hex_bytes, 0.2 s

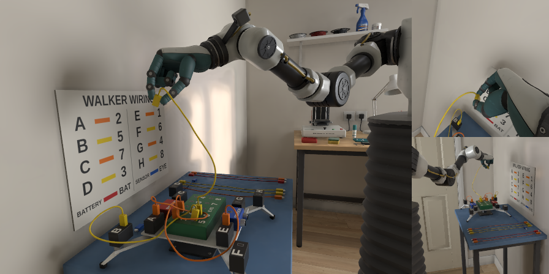R -91 -6 474, -39 84 -37, -90 -43 -3, 2, tips 16 35 124, 16 59 125, 7 45 64, -10 43 57, -22 42 52. Base. Camera 324, -1 16 99, 100 4 0

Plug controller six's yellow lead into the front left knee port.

99181B80C80785F8E3FFF8018337E88017CD7E98008008008018007F4800800800800800800
